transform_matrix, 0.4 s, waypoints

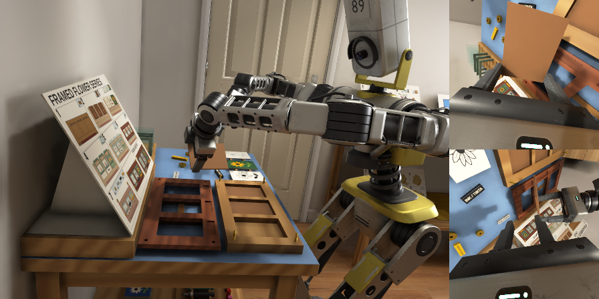R 420 -219 166, 54 52 -66, 7 76 65, 42. L 529 -114 117, -1 -66 -75, 4 75 -66, 84. Base. Camera 783 739 403, -36 -89 -28, -93 34 10
right matrix: -0.837 0.066 0.542 0.420 0.394 0.760 0.516 -0.219 -0.378 0.646 -0.663 0.166; gripper: 0.042
left matrix: -0.999 0.042 -0.008 0.529 0.037 0.750 -0.660 -0.114 -0.022 -0.660 -0.751 0.117; gripper: 0.084
base: 0.000 0.000 0.000

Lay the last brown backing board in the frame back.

right matrix: -0.911 0.158 0.381 0.391 0.308 0.876 0.371 -0.249 -0.275 0.455 -0.847 0.134; gripper: 0.057
left matrix: -0.991 0.128 0.029 0.509 0.101 0.883 -0.458 -0.027 -0.085 -0.451 -0.888 0.105; gripper: 0.078
